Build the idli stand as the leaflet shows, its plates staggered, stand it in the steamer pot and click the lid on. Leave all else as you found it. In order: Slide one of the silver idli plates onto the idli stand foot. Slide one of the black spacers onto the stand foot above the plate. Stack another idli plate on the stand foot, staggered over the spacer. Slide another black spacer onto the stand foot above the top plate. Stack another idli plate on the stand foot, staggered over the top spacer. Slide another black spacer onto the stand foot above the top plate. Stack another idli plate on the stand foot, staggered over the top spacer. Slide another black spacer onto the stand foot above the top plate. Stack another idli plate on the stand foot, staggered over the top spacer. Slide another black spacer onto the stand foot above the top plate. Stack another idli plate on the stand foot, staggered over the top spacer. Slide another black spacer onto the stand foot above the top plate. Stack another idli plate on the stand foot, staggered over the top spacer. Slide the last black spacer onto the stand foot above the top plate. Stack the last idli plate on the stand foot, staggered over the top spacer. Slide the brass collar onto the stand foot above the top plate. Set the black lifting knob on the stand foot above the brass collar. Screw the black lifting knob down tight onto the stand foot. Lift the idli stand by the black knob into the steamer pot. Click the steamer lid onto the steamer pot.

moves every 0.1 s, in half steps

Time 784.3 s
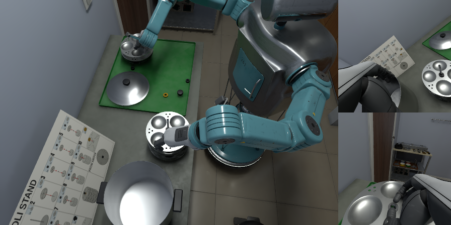C559 R454719483447584514527500596008t518531607i518562608m507545564e510653505 L507658313512599508599489490096t515512623i521394624m504394625e585644317

R531466406500468500500
R531464406500468500500i501493496
R531464406499468498500
R530466404499470498500
R528464405500470500500
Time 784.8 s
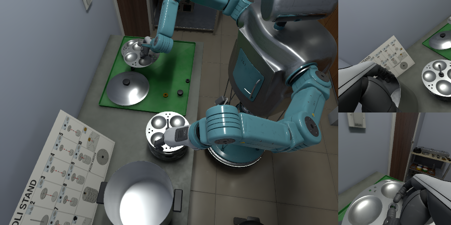C559 R463710457446584499498500600008t518531607i518562608m507545563e511646495 L507658313512599508599489490096t515512623i521394624m504394625e585645317

R529464406500468500500
R529464406500468500500
R529464406500468500500e510472451
R528464405500468500500
R530464404497468499500
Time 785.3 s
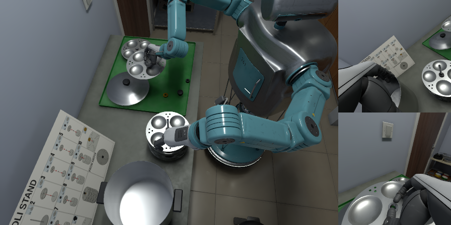C559 R471700431448584483469499595008t518531607i518562608m507545563e513640482 L507658313512599508599489490096t515512623i521394624m504394625e585644317

R531464406497468499500
R527464407500468500500
R528464405500466500500
R528464405500468500500
R529464406498468501500
